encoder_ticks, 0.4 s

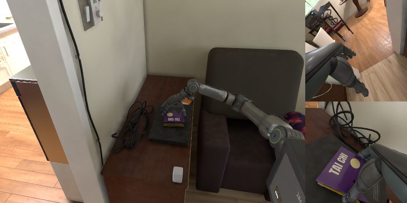R joints 22 74 86 79 -70 -4, 628 -644 834, 4 5 -100, 99 13 4, 114, tips 18 -22 142, 25 128 147, 5 126 149, -14 127 144, -33 115 126. L joints 44 19 103 16 -108 16, 729 265 804, 0 0 -100, -100 0 0, 114, tips 18 13 147, 25 -124 148, 5 -125 149, -15 -125 145, -33 -123 122. Torso joints 520. Camera 516 510 1719, 18 -81 -56, -98 -20 -3
2293,2889,3028,2945,1250,2003,114,18,-22,142,25,128,147,5,126,149,-14,127,144,-33,115,126,2553,2264,3217,2234,818,2225,114,18,13,147,25,-124,148,5,-125,149,-15,-125,145,-33,-123,122,520

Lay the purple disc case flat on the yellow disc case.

2276,2878,3023,2929,1269,1999,114,17,-13,145,25,117,151,5,121,149,-14,123,145,-34,119,124,2553,2264,3217,2233,818,2225,114,18,13,147,25,-124,148,5,-125,149,-15,-125,145,-33,-123,122,520
